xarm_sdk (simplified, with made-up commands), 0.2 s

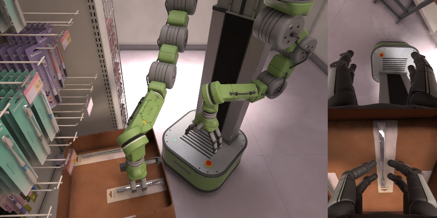R 597 55 556, 0 0 -100, 55 83 0, 24, tips 18 -20 146, 18 20 147, -18 20 147, -18 -20 147. L 277 124 591, 0 0 -100, 0 -100 0, 126, tips 18 74 147, 18 -74 147, -18 -74 147, -18 74 147. Camera 841 398 1320, -54 -49 -68, -68 73 2
right.set_servo_cartesian([597.3, 55.4, 555.6, -179.9, 0.1, 146.5])
right.set_gripper_position(163)
right.move_thumb(18.4, -20.3, 146.1)
right.move_index(18.4, 19.9, 146.7)
right.move_middle(-18.4, 19.9, 146.7)
right.move_ring(-18.4, -19.9, 146.7)
left.set_servo_cartesian([277.4, 123.8, 590.6, 180.0, 0.2, 0.0])
left.set_gripper_position(850)
left.move_thumb(18.4, 74.0, 146.6)
left.move_index(18.4, -74.0, 146.6)
left.move_middle(-18.4, -74.0, 146.6)
left.move_ring(-18.4, 74.1, 146.5)

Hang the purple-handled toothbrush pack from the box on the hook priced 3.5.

right.set_servo_cartesian([598.3, 56.9, 549.8, -180.0, 0.1, 146.5])
right.set_gripper_position(166)
right.move_thumb(18.4, -19.7, 146.5)
right.move_index(18.4, 20.4, 146.2)
right.move_middle(-18.4, 20.4, 146.2)
right.move_ring(-18.4, -20.4, 146.2)
left.set_servo_cartesian([277.5, 123.8, 590.3, 180.0, 0.1, 0.0])
